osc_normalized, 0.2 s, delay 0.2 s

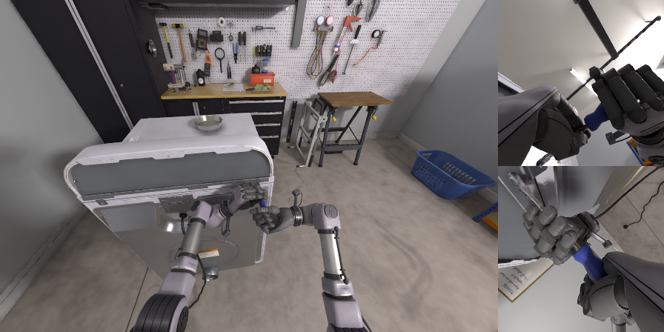R 548 -17 951, -22 67 70, 1 73 -69, 0, tips 20 65 105, 21 40 64, 5 38 65, -11 35 61, -27 35 53. L 638 -57 902, 18 -98 -3, -1 3 -100, 0, tips 14 -46 122, 21 -50 125, 5 -47 124, -11 -47 122, -30 -57 109. Base. Head 0 40. Camera 243 -2 1385, 76 0 -64, 0 -100 0

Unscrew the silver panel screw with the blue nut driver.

[-0.010, 0.046, -0.113, -0.426, -0.067, 0.004, 1.00, 0.000, 0.000, 0.000, 0.000, 0.000, 0.000, 0.000, 0.000, 0.000, 0.000, 0.000, 0.000, 0.000, 0.000, 0.000, 0.000, 0.000, 0.000, 0.000, 0.000, 0.000, 1.00, 0.000, 0.000, 0.000, 0.000, 0.000, 0.000, 0.000, 0.000, 0.000, 0.000, 0.000, 0.000, 0.000, 0.000, 0.000, 0.000, 0.000, 0.000, 0.000, 0.000]
